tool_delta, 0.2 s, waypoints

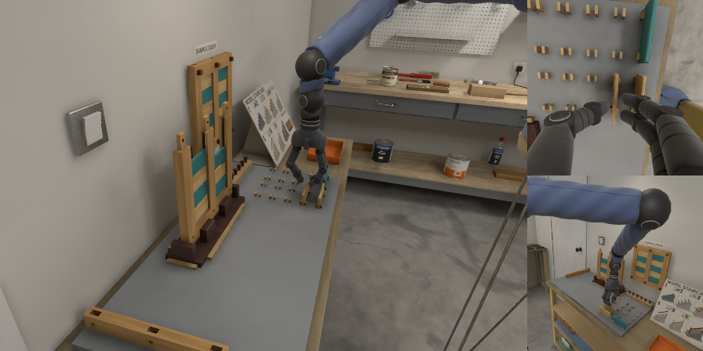R 161 540 1019, 3 100 -2, 96 -4 -28, 17, tips 0 -20 176, 15 19 178, -15 19 178. Base. Camera 637, 2 46 89, 100 -4 0

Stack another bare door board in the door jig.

R499500503500500500499t500500500i500500500m500500500 B500500500
